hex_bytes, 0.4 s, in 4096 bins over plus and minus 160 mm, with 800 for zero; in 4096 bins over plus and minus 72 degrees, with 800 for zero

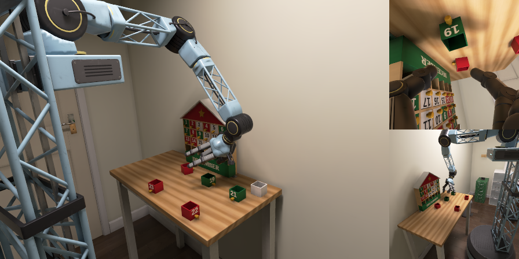R 51 439 1072, -40 74 54, -90 -20 -39, 60, tips 0 -43 176, 30 125 157, 0 41 178, -30 125 157. Camera 562, -2 25 97, 100 7 0

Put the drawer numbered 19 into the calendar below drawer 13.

9348048096AB87A64D999800800800800800800800800800800800800
